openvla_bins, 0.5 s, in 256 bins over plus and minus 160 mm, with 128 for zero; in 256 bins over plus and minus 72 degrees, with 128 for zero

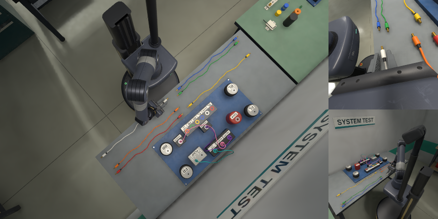R -1 -52 1376, 59 -48 64, 69 71 -10, 23. Base. Camera 1370, 0 -14 -99

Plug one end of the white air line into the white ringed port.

128 128 128 128 128 127 0 128 128 128
